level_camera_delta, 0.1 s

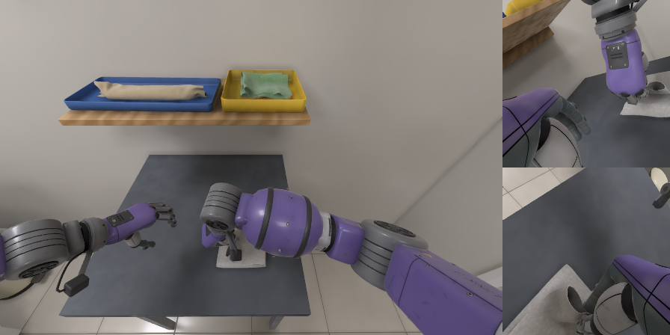R -51 522 239, 47 85 26, -87 48 0, 0, tips 13 40 125, 17 52 126, 3 51 126, -12 47 122. L -229 464 232, 16 97 20, -62 25 -74, 50, tips 15 -14 124, 21 -79 125, 4 -80 125, -13 -80 121. Base. Head 0 45. Camera 561, 0 70 71, 100 0 0

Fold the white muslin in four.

R498502501501500498501t505526488i503484493m502492496 L500500500500500500501t500500500i500500500m500500500r500500500 B500500500
